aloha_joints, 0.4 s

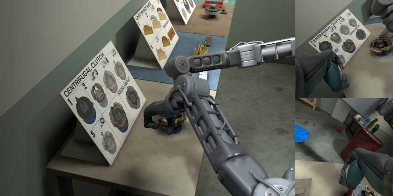R joints 60 20 -65 82 98 -103 -93, 449 -39 37, -1 0 -100, -89 45 1, 3, tips 18 33 107, 19 58 108, 7 44 65, -10 42 58. L joints 65 64 -60 121 63 -72 37, 521 225 160, 0 1 -100, -95 30 0, 7, tips 17 -31 107, 18 -63 108, 6 -43 74, -10 -40 66. Torso joints 289. Base. Camera 290 990 802, 28 -79 -55, -94 -34 1
[1.141, 1.120, -1.049, 2.114, 1.094, -1.258, 0.653, 0.08, 0.017, -0.031, 0.107, 0.018, -0.063, 0.108, 0.006, -0.043, 0.074, -0.010, -0.040, 0.066, 1.044, 0.358, -1.126, 1.432, 1.703, -1.800, -1.626, 0.03, 0.018, 0.033, 0.107, 0.019, 0.058, 0.108, 0.007, 0.044, 0.065, -0.010, 0.042, 0.058, 0.289, 0.000, 0.000, 0.000]

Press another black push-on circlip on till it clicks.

[1.141, 1.120, -1.049, 2.114, 1.094, -1.259, 0.652, 0.08, 0.017, -0.031, 0.107, 0.018, -0.064, 0.107, 0.006, -0.044, 0.074, -0.010, -0.040, 0.065, 1.124, 0.402, -1.113, 1.499, 1.769, -1.641, -1.297, 0.00, 0.018, 0.036, 0.105, 0.019, 0.054, 0.107, 0.007, 0.044, 0.067, -0.010, 0.042, 0.060, 0.288, 0.000, 0.000, 0.000]
